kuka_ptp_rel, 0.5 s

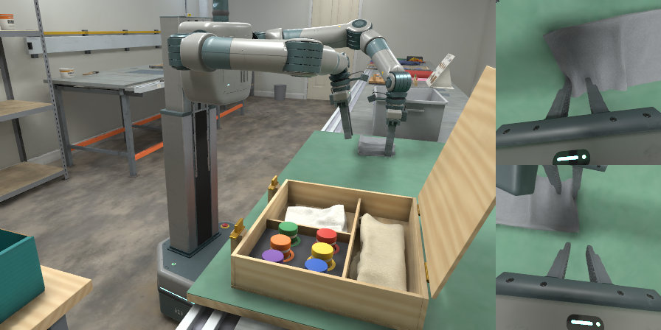R joints 91 5 -97 102 -105 82 -92, 553 105 79, 24 5 -97, 20 -98 0, 35. L joints 101 24 -125 81 -75 62 62, 688 183 14, -1 2 -100, -20 98 2, 32. Torso joints 667. Base. Camera 929 -1234 447, -49 80 -35, 85 52 1

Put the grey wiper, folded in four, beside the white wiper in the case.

L: PTP_REL {A1 0.20, A2 -0.03, A3 -0.35, A4 0.22, A5 -0.40, A6 0.21, A7 0.36}
L: GRIP(24.5)
